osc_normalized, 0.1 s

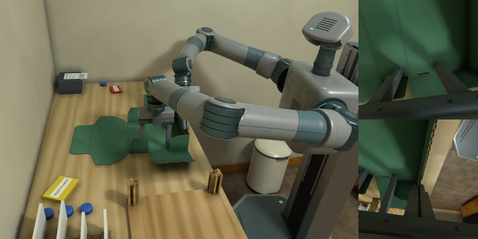R 532 -21 71, -7 64 -76, -99 -11 0, 3. L 654 41 17, 0 0 -100, -99 -11 0, 84. Base. Camera 662 1002 711, -8 -86 -51, -100 6 7

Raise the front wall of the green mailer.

[-0.003, 0.000, 0.002, 0.000, 0.000, 0.000, 0.99, 0.102, 0.015, 0.029, 0.001, -0.001, 0.008, -0.31, 0.000, 0.000, 0.000]
